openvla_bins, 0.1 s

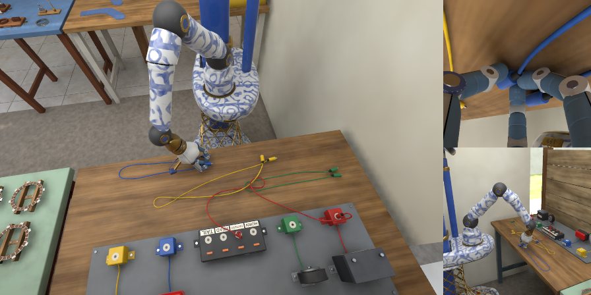R -73 65 842, 50 42 75, -27 -75 60, 10, tips 0 -19 147, 6 6 142, -11 7 147. Base. Camera 764, -2 -52 -85

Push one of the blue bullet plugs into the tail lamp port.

128 128 128 128 128 128 0 128 133 126 123 125 125 134 125 125 128 128 128
